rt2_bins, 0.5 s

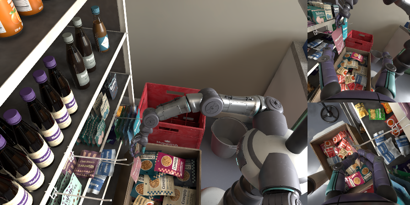R 500 29 957, 28 50 -82, 92 -39 7, 0, tips 0 -6 97, 8 4 96, -8 4 97. L 337 256 1005, 18 -97 -18, -98 -20 9, 83, tips 0 50 96, 8 -49 97, -8 -49 97. Camera 340 453 1790, 13 -64 -76, -98 -19 0

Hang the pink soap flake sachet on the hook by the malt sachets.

0 131 128 124 128 128 128 255 128 128 128 128 128 128 128 128 128 128 128 128 128 128 128 0 128 128 128 128 128 128 128 128 128
